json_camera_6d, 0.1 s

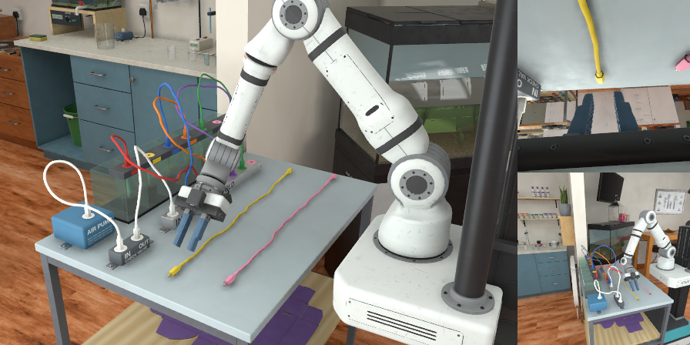R -161 155 1121, -35 88 -32, 89 22 -39, 26. Camera 671, 2 -91 -42
{"arm": {"position": [-0.161, 0.155, 1.121], "rotation": [0.278, 0.423, 0.863, 0.894, 0.215, -0.393], "gripper": 0.026}}

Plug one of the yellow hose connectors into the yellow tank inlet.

{"arm": {"position": [-0.171, 0.169, 1.120], "rotation": [0.281, 0.454, 0.846, 0.887, 0.214, -0.410], "gripper": 0.026}}
